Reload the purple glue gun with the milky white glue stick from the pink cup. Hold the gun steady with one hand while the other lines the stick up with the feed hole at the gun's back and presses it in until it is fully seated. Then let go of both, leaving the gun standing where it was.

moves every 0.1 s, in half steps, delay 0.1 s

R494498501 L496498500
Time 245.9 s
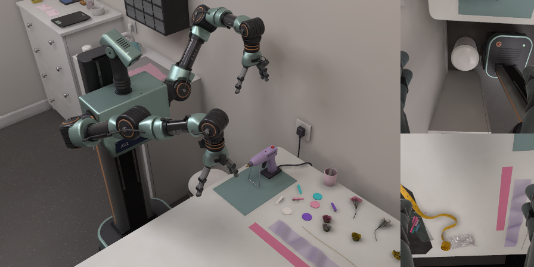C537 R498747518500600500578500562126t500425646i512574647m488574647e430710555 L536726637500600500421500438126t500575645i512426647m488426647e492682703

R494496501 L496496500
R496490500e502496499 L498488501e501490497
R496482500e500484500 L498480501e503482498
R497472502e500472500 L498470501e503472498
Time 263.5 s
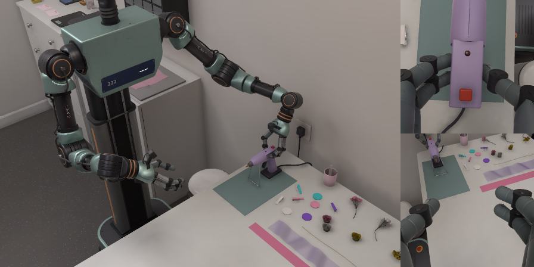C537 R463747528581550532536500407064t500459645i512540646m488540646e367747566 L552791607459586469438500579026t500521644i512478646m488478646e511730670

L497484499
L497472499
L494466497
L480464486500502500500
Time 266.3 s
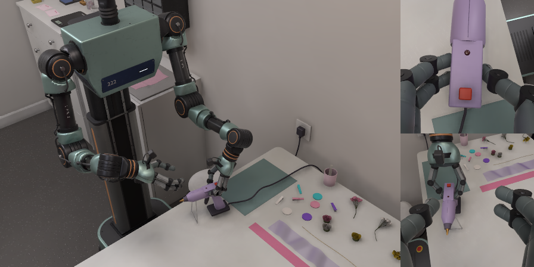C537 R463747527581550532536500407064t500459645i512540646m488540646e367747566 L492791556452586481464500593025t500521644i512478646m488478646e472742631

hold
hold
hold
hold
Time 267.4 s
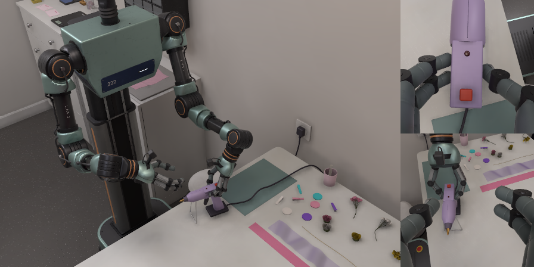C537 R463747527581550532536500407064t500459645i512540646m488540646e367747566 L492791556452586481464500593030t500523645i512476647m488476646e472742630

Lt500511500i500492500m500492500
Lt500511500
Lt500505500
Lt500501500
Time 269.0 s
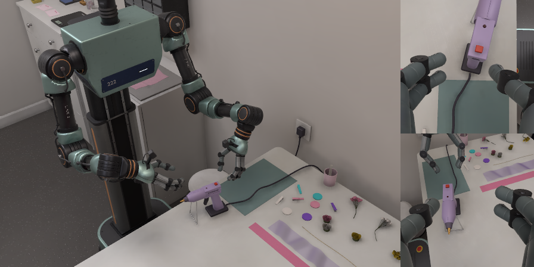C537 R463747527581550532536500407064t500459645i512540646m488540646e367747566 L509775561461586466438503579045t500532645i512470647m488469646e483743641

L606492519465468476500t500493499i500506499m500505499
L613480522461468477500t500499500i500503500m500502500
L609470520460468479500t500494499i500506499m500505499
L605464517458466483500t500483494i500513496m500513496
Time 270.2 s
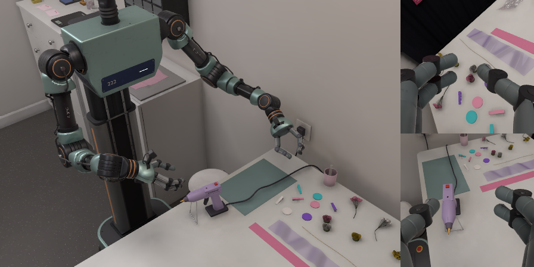C537 R463747528581550532536500407064t500459645i512540646m488540646e367747566 L572762571532536413414550489023t500520645i512481646m488480646e499736681

L574478524464456505500
L570482524463456508500
L560486523467462508500
L541490518477472504500
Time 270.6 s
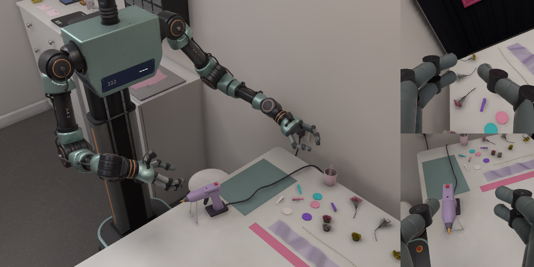C537 R463747528581550532536500407064t500459645i512540646m488540646e368747566 L589757576558516420422538451023t500521645i512481646m488480647e499738678

L525494511483480503500
L518496510486482504500
L518496510488482503500
L519498512489482504500
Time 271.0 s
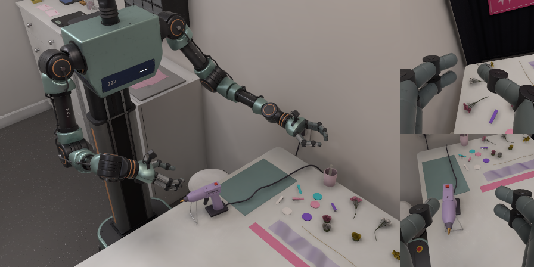C537 R463747528581550532536500407064t500459645i512540646m488540646e367747566 L597756579570507429430527434023t500521645i512481646m488480647e498739674

L528502521482474508500
L537506532474462511500
L535512533474460511500
L527512531477464509500
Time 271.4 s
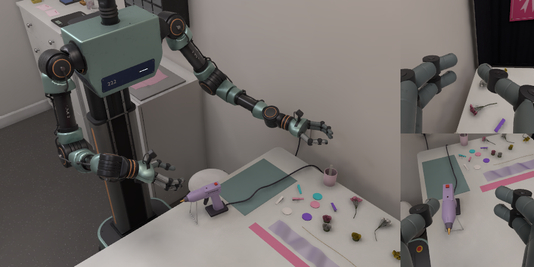C537 R463747528581550532536500407064t500459645i512540646m488540646e367747566 L603757584582503443443514419023t500521645i512481646m488480647e497740670

L516512523483474507500
L508508518490482506500
L503504512495490503500
hold
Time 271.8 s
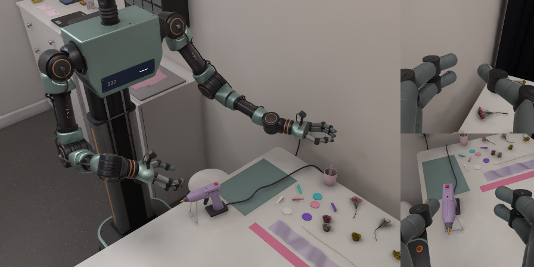C537 R463747527581550532536500407064t500459645i512540646m488540646e367747566 L608760589591502460460501409023t500521645i512481646m488480647e496741664

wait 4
L498496501
hold
L500496500
hold
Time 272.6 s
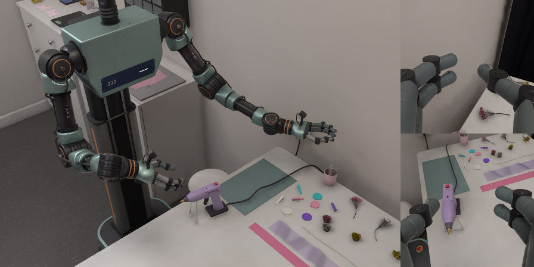C537 R463747528581550532536500407064t500459645i512540646m488540646e367747566 L608760590592502461461500408023t500521645i512481646m488480647e496741664

L498496501
hold
R498506501e502508499 L497504502e501508497
R498518501e502520499 L498516501e501522497
R498534501e502536499 L498534501e501536497
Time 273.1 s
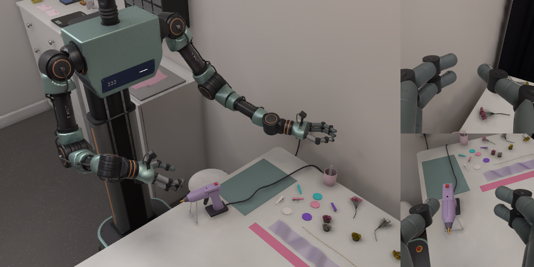C537 R463748528581550532536500407064t500459645i512540646m488540646e367747566 L608761590592502461461500408023t500521645i512481646m488480647e496741664

R498546501e500544500 L498546501e501544495
R498552501e501546502 L498552501e500544493
R497552502e501546502 L498552501e500544493
R497544502e502544499 L497542499e500544496
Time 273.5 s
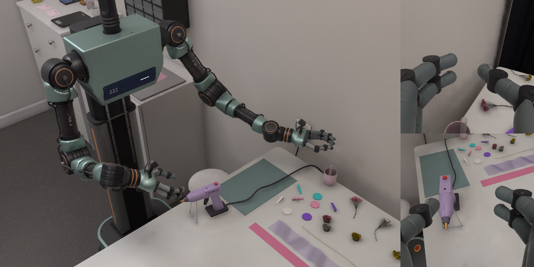C537 R463758528581550532537500407064t500459645i512540646m488540646e367756566 L608771590592502461461500408023t500521645i512481646m488480647e496749663

R497544499e502544499 L496540500e500544496
R497540499e503542498 L497538502e501542497
R498540501e503542498 L498540501e501542497
R498538501e503542498 L498540501e501542497
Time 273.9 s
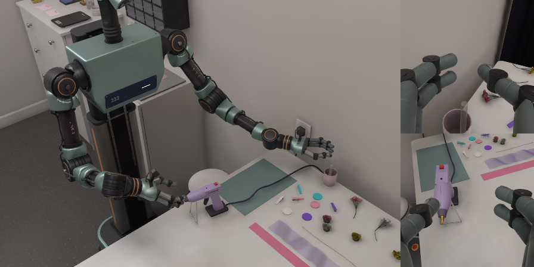C537 R463767527581550532537500407064t500459645i512540646m488540646e367765566 L608780590592502461461500408023t500521645i512481646m488480647e496758663

R498540501e503542498 L498538501e501542497
R498534501e502542496 L498532501e500542500
R498524501e504538495 L498522501e502538503
hold
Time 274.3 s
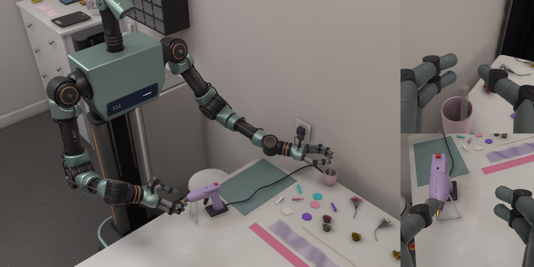C537 R463776528581550532536500407064t500459645i512540646m488540646e367775566 L608788590592502461461500408023t500521645i512481646m488480647e496769664

hold
hold
hold
hold
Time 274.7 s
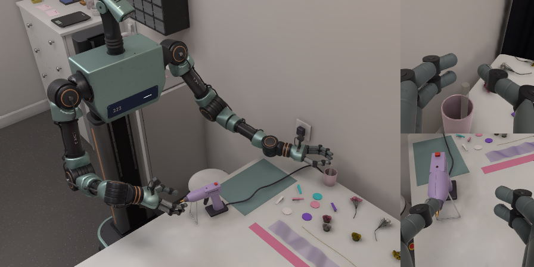C537 R463776528581550531536500407064t500459645i512540646m488540646e368776565 L608789590592502461461500408023t500521645i512481646m488480647e496770664

L502506499
L505516497
L509524495
L509528495
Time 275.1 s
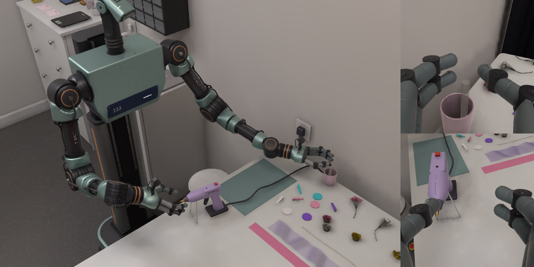C537 R463776528581550532536500407064t500459645i512540646m488540646e368776565 L609791589592502461461500408023t500521645i512481646m488480647e496769662

L507532496
L503532498
L500524500
L498518501
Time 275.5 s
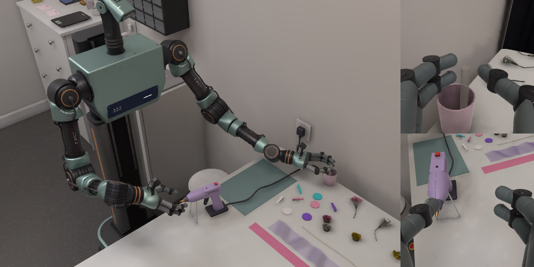C537 R463776527581550532536500407064t500459645i512540646m488540646e368776565 L611798588592502461461500408023t500521645i512481646m488480647e498768657

L498512501
L498508501
hold
L498498501
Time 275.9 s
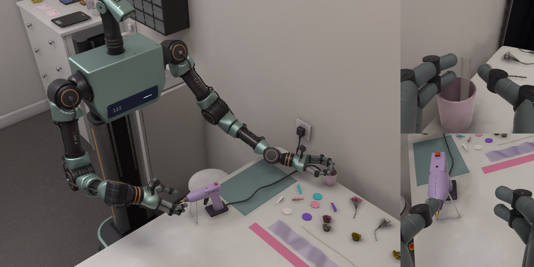C537 R463776528581550532536500407064t500459645i512540646m488540646e368776565 L611801588592502461461500408023t500521645i512481646m488480647e498768655

hold
Lt500496500i500504500m500505500
hold
Lt500496500i500504500m500505500
Lt500496500i500504500m500505500
Lt500496500i500504500m500505500
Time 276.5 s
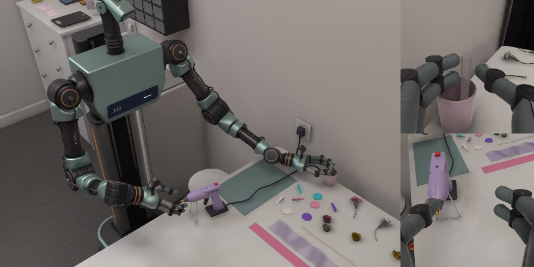C537 R463776527581550532536500407064t500459645i512540646m488540646e368776565 L611801588592502461461500408016t500517645i512484646m488484647e498768655

Lt500496500i500504500m500505500
Lt500496500i500504500m500506500
Lt500501500i500504500m500501499
Lt500498499i500501499m500502498
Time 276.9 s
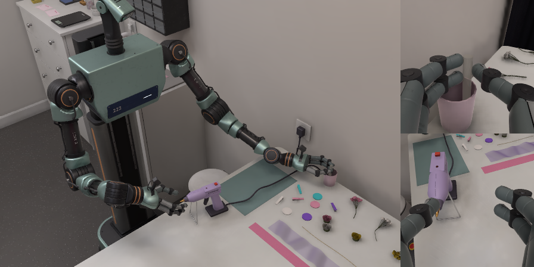C537 R463776527581550532536500407064t500459645i512540646m488540646e368776565 L611801588592502461461500408008t500514646i512488647m488489647e498768655

Lt500494497i500503498m500505497
Lt500489496i500505498m500507498
Li500506498m500507498
hold
